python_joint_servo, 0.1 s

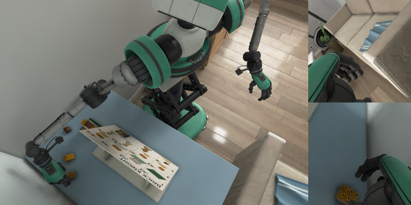R joints -33 36 81 59 81 -82 -81, 41 -733 787, 0 0 -100, 100 -5 0, 46, tips 15 17 124, 24 77 125, 6 77 125, -10 40 66, -22 39 59. L joints 47 93 -88 139 -6 -42 91, 353 268 814, 16 -3 -99, -98 9 -17, 46, tips 15 -17 124, 21 -77 125, 4 -78 125, -12 -78 122, -27 -80 109. Torso joints 265. Base. Camera 439 -468 1782, -38 27 -89, 64 77 -4
right.servo_j([-0.580, 0.626, 1.413, 1.032, 1.408, -1.427, -1.416])
right.gripper.move(0.046)
right.move_thumb(0.015, 0.017, 0.124)
right.move_index(0.024, 0.077, 0.125)
right.move_middle(0.006, 0.077, 0.125)
right.move_ring(-0.010, 0.040, 0.066)
right.move_little(-0.022, 0.039, 0.059)
left.servo_j([0.820, 1.616, -1.544, 2.420, -0.101, -0.730, 1.592])
left.gripper.move(0.046)
left.move_thumb(0.015, -0.017, 0.124)
left.move_index(0.021, -0.077, 0.125)
left.move_middle(0.004, -0.078, 0.125)
left.move_ring(-0.012, -0.078, 0.122)
left.move_little(-0.027, -0.080, 0.109)
torso.move(0.265)
base.move(0.000, 0.000, 0.000)

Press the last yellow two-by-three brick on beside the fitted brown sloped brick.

right.servo_j([-0.567, 0.656, 1.400, 0.984, 1.407, -1.421, -1.440])
right.move_little(-0.021, 0.039, 0.059)
left.servo_j([0.819, 1.616, -1.545, 2.420, -0.102, -0.730, 1.592])
left.move_thumb(0.015, -0.016, 0.124)
left.move_index(0.021, -0.078, 0.125)
